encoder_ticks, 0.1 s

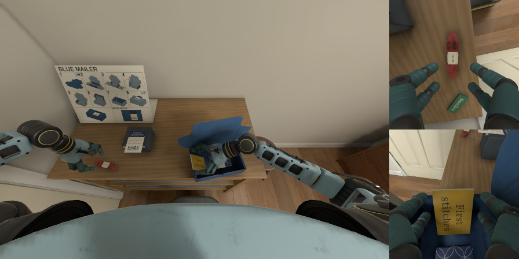R joints 15 49 -53 120 83 -51 30, 303 -15 871, -10 78 -61, 99 15 3, 82, tips 18 -49 131, 19 49 132, -19 49 131, -19 -49 131. L joints 58 103 -86 122 81 -63 9, 305 436 886, 0 0 -100, -98 22 0, 48, tips 19 32 131, 19 -32 131, -19 -32 131, -19 32 131. Torso joints 740. Base. Head 0 58. Camera 121 1 1426, 53 0 -85, 0 -100 0
2224,2608,1448,3410,2990,1463,2389,82,18,-49,131,19,49,132,-19,49,131,-19,-49,131,2706,3217,1072,3436,2970,1328,2149,48,19,32,131,19,-32,131,-19,-32,131,-19,32,131,740,0,0,2048,2048,2707

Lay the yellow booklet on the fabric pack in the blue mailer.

2224,2592,1438,3400,2971,1467,2396,82,18,-49,131,19,49,132,-19,49,131,-19,-49,131,2706,3217,1072,3436,2970,1328,2148,49,19,32,131,19,-32,131,-19,-32,131,-19,32,131,740,0,0,2048,2048,2707
